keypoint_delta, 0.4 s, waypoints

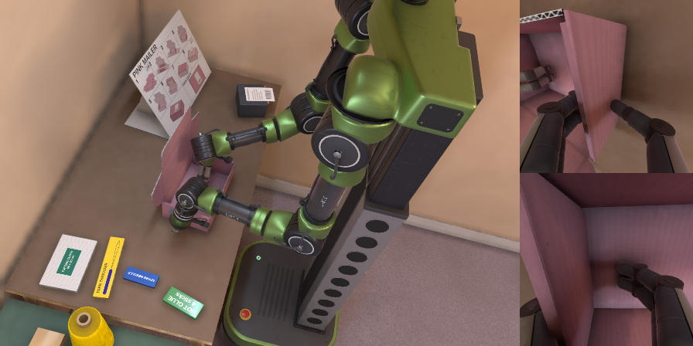R 4 1355 1025, 0 100 3, -23 3 -97, 48, tips 0 -42 145, 12 24 144, -12 22 144. L -62 1329 819, -3 85 53, -36 49 -80, 18, tips 0 14 142, 12 -22 147, -12 -21 147. Base. Camera 1372, 11 79 61, 99 -14 0

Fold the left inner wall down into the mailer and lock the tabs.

R501509499505500506502501492t500502500i500509503m500509503 L499513499506494511494509486t500490496i500521493m500519494 B500500500
